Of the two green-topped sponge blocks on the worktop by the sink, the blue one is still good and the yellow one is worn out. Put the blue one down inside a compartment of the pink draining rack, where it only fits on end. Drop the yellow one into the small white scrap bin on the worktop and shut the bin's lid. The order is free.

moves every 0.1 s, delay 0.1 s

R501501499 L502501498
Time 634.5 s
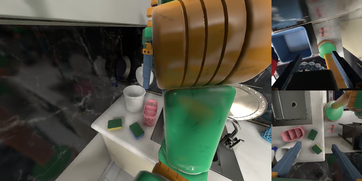C536 R515536317500600501439500421080e514503271 L399572248500600500561499579080e426523204

R499503500499501501500
R496508501498502503500
R490516504496503507500e492503509
R484525507493505510500
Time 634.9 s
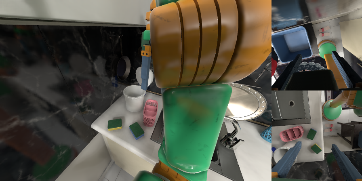C535 R513539318496600498437496422080e513503272 L399572248501600500561499579080e426523204

R478532510491508512500
R473538512490510514500
R470541512489511514500
R469540512490511512500e494510525
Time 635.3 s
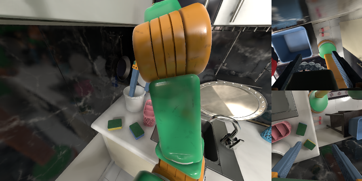C536 R502554323476596485431473433080e510505279 L399572248501600500561499579080e426523204

R469540513492510509500e492512525
R470540514494508506500e488515526
R471540516498503503500e484519525
R471540517501497500500e481523524 L501501498
